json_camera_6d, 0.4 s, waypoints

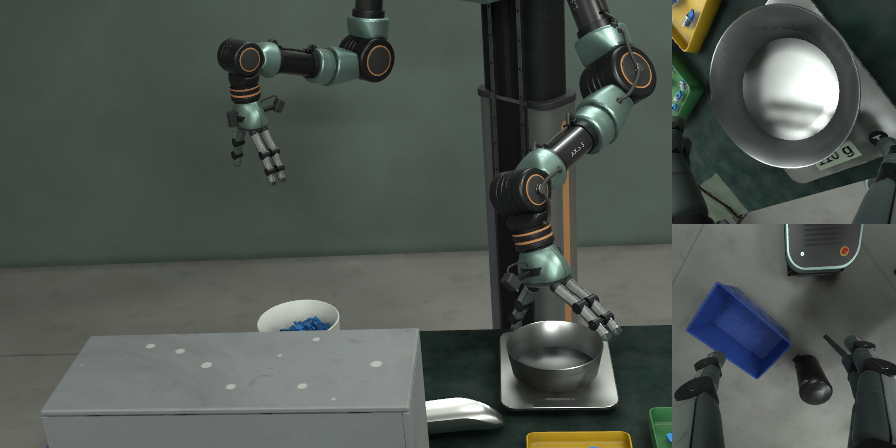R -163 -115 2173, 10 91 41, 60 27 -75, 126, tips 0 -75 146, 12 74 147, -12 74 147. L 348 174 1625, 30 95 12, -53 7 84, 126, tips 0 100 127, 12 -101 130, -12 -100 130. Camera 1659, -11 -91 -40
{"right": {"position": [-0.163, -0.115, 2.173], "rotation": [0.791, -0.323, 0.520, 0.603, 0.266, -0.752], "gripper": 0.126, "thumb": [0.000, -0.075, 0.146], "index": [0.012, 0.074, 0.147], "middle": [-0.012, 0.074, 0.147]}, "left": {"position": [0.348, 0.174, 1.625], "rotation": [-0.792, 0.316, -0.522, -0.531, 0.065, 0.845], "gripper": 0.126, "thumb": [0.000, 0.100, 0.127], "index": [0.012, -0.101, 0.130], "middle": [-0.012, -0.100, 0.130]}}

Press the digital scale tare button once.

{"right": {"position": [-0.164, -0.114, 2.173], "rotation": [0.791, -0.323, 0.520, 0.603, 0.265, -0.753], "gripper": 0.126, "thumb": [0.000, -0.075, 0.146], "index": [0.012, 0.074, 0.147], "middle": [-0.012, 0.074, 0.147]}, "left": {"position": [0.351, 0.180, 1.628], "rotation": [-0.791, 0.325, -0.518, -0.528, 0.064, 0.847], "gripper": 0.126, "thumb": [0.000, 0.101, 0.127], "index": [0.012, -0.101, 0.130], "middle": [-0.012, -0.101, 0.130]}}
